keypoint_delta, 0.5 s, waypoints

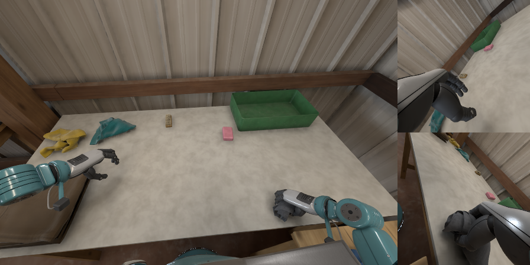R 319 616 174, 0 100 0, -63 0 77, 17, tips 15 33 123, 21 64 125, 4 66 124. L -316 490 270, 12 97 23, -45 26 -86, 41, tips 15 -19 125, 21 -74 125, 4 -74 125. Base. Head -8 48. Camera 632, 0 74 67, 100 0 0

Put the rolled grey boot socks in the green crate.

R500472502491500512509500488t501508498i499494499m500497499 L500498505t500500500i500500500m500500500 E500500
